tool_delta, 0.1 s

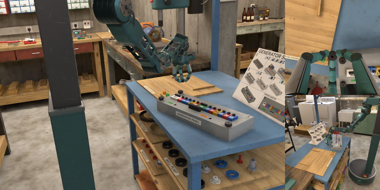R 194 451 1480, 9 99 7, 2 7 -100, 20, tips 0 -19 152, 16 9 152, -16 9 152. Base. Camera 576, -2 34 94, 100 6 0

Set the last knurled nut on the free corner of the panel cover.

R536563493501501491485t500515493i480488488m519489489 B500500500
